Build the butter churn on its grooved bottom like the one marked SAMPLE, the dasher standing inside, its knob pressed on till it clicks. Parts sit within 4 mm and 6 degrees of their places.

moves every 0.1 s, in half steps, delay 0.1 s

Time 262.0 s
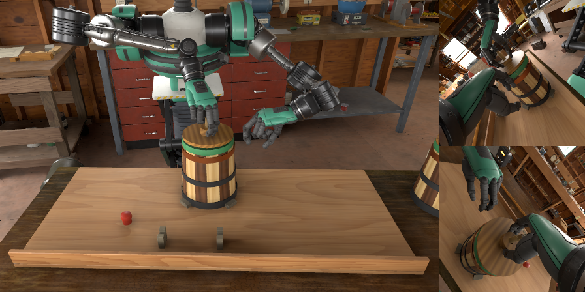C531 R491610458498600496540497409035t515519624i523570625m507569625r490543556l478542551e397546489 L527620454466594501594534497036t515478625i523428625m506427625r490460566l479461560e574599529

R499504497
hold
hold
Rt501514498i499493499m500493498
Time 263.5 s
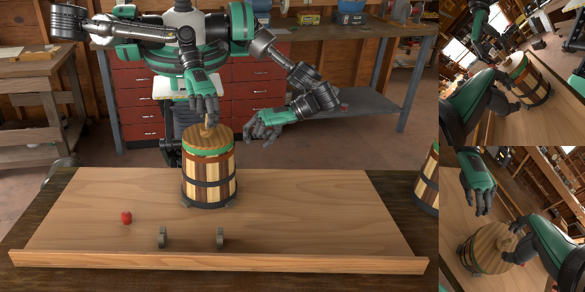C531 R490598457498600498540499409054t515512624i524581625m506581625r490541562l478540557e396542490 L527620454466594501594534498036t515478625i523428625m506427625r490460566l479461560e574599530

R438454463
R411484449501504498500r500500502
R396504440500504500500l501500501
R394516436500504500500e428524527
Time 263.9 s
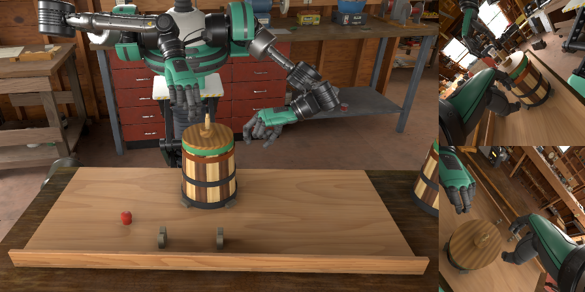C531 R475593448499600498538499408054t515512624i524581625m506581625r490541564l478540558e383543495 L527620454466594501594534498036t515478625i523428625m506427625r490460566l479461560e574599529

R400532440500504500500r500499501l500499501e437524527
R412550448500504500500l500499501
R427580459r500499501
R438596463500504500500
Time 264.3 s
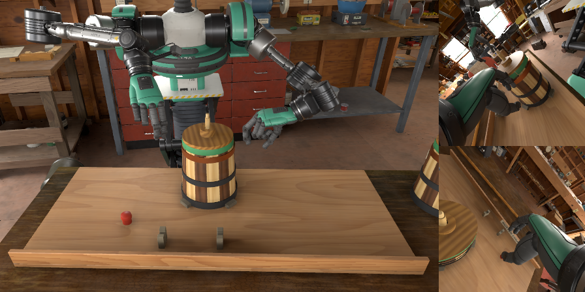C531 R457603437499600499536499407054t515512624i524581625m506581625r490540566l479539560e372550499 L527620454466594501594534498036t515478625i523428625m506427625r490460566l479461560e574599529

R445610467
R446612470500504500500e483542506
R447612471e488536504
R447610471500502500500
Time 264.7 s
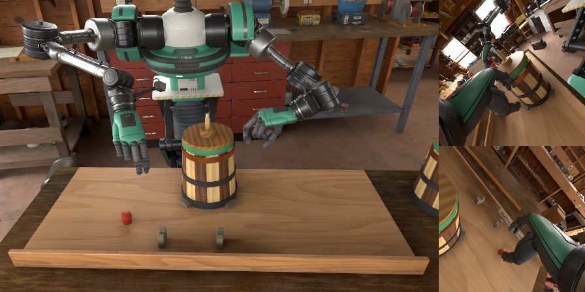C531 R447622431499600500534500406054t515512624i524581625m506581625r490540566l479539560e368557500 L527620454466594501594534498036t515478625i523428625m506427625r490460566l479461560e574599529

R449610472500502500500
R452606471
R464592478498502499500
R477574488e508526495
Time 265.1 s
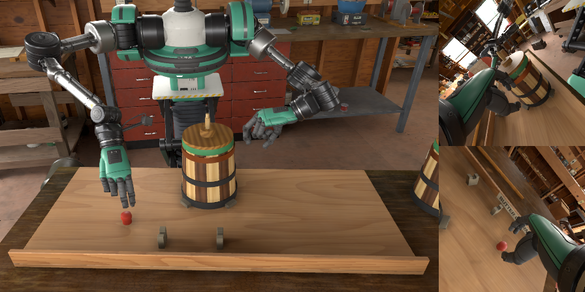C531 R437645424500600500533500406054t515512624i524581625m506581625r490540566l479539560e368566500 L527620454466594501594534498036t515478625i523428625m506427625r490460566l479461560e574599530

R489548496
R497524498
R500512500
R502506501
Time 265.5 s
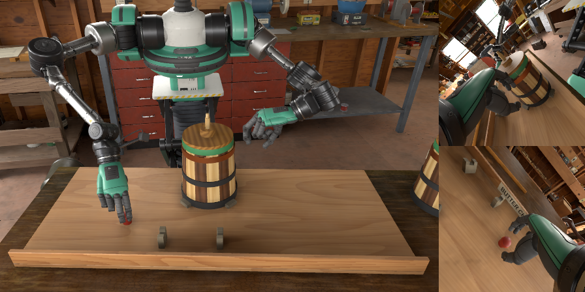C531 R435654423500600500533500406054t515512624i524581625m506581625r490540566l479539560e369570499 L527620454466594501594534497036t515478625i523428625m506427625r490460566l479461560e574599530

hold
hold
hold
R500508500502502501500t500505500i500495500m500495500
R500518500
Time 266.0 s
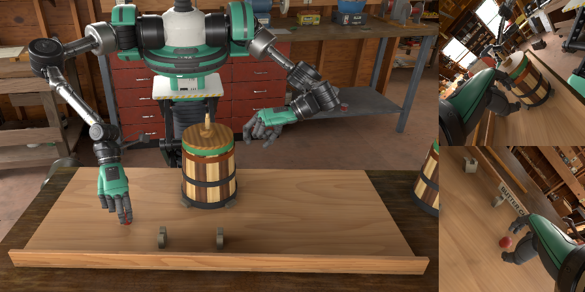C531 R435655423500600500532500405052t515513625i524580625m506580625r490540566l479539560e370571499 L527620454466594501594534497036t515478625i523428625m506427625r490460566l479461560e574599530

R500526500t500505500i500495500m500495500
R498528499t500504500i500495500m500495500
R500526500t500504500i500495500m500495500
R499520502t500504500i500495500m500495500
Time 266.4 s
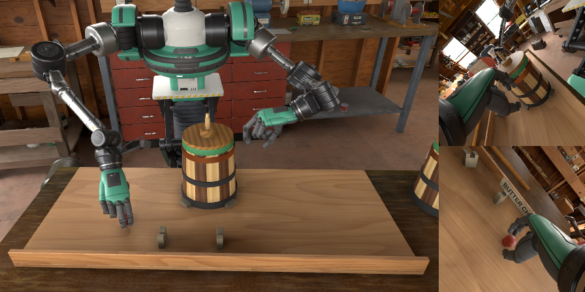C531 R435660423500600500532500405040t515518625i524573625m506574625r490540566l479539560e371573498 L527620454466594501594534498036t515478625i523428625m506427625r490460566l479461560e574599530

Rt500504500i500495500m500495500
R500502500t500505500i500495500m500495500
Rt500505500i500494500m500495500
Rt500505500i500494500m500495500
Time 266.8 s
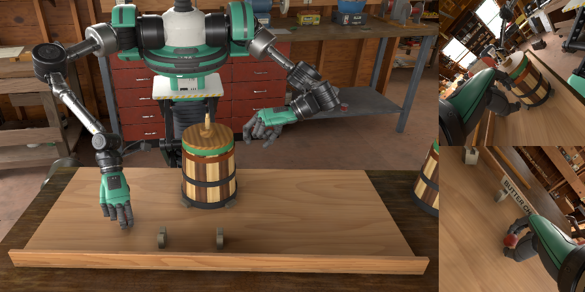C531 R435662423500600500532500405030t515523625i524569626m506567625r490540566l479539560e371574498 L527620454466594501594534497036t515478625i523428625m506427625r490460566l479461560e574599530

Rt500505500i500493500m500495500
Rt500505500i500492500m500495500
Rt500505500i499491499m500495500
R500500504t499500500i499490499m500499500
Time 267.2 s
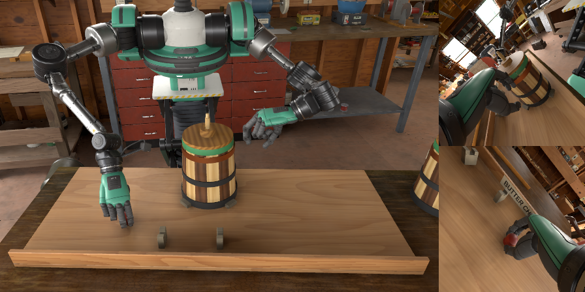C531 R435661423500600500532500405020t515528625i525563627m506562626r490540566l479539560e371574498 L527620454466594501594534498036t515478625i523428625m506427625r490460566l479461560e574599530

R500488504t500509498i499492498m500496498r500500499l500500499
R502468504t502519494i498490496m500493496r500500497l501500497
R513434505t503524492i498490496m500492496e492466502
R525406513500498500500t503518494i498491496m500494497r500500497l501501497
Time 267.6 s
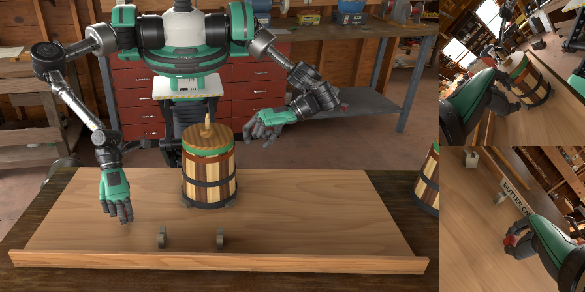C531 R436655424500600500532500405017t515530624i525562626m506561625r490540563l479539557e370571499 L527620454466594501594534498036t515478625i523428625m506427625r490460566l479461560e574599530

R538386523t503518494i498489496m500493497r500500497l501500497
R548378529500496500500t503519494i497488496m499491496r500500497l500500498
R551374531500494500500t503521493i497487496m499490496r500500497l500500498e498448503
R553374532t503522492i497486495r500500497l500500498e504448500
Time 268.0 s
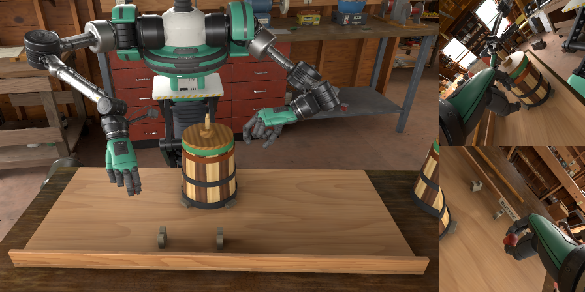C531 R445631429500600499534499406016t515530624i524562626m506561625r491540560l479539554e368561500 L527620454466594501594534498036t515478625i523428625m506427625r490460566l479461560e574599530

R553374532502496501500l500501498e511450497
R557374534502494501500r499501498l500501498e516448496
R562384537500494500500e523450493
R574398544501492498500e535452488
